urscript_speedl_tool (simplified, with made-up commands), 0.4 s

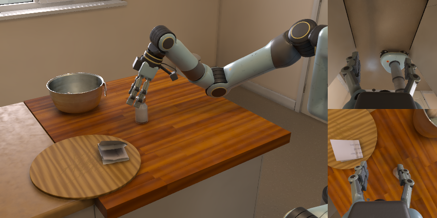R -106 526 1138, -45 89 -4, -13 -2 99, 75. L 266 709 497, 8 99 6, -55 0 83, 104. Camera 1565, 0 45 90, 100 0 0

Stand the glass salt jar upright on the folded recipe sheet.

right: speedl(in_tool([-0.136, 0.132, -0.055, -0.10, 0.08, 0.22]), a=5)
right: rq_move(30)
left: speedl(in_tool([0.000, 0.000, 0.000, 0.00, 0.00, 0.00]), a=5)
left: rq_move(0)
